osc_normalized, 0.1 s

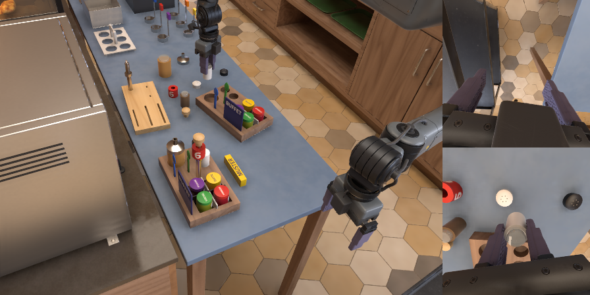R 266 -490 90, 0 0 -100, -84 -54 0, 33. L 255 298 179, 0 0 -100, 0 -100 0, 94. Base. Camera 698 591 851, -30 -64 -71, -92 38 5

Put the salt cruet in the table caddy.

[-0.067, 0.143, 0.001, 0.000, 0.000, 0.000, 0.51, 0.000, 0.000, 0.000, 0.000, 0.000, 0.000, -1.00, 0.000, 0.000, 0.000]
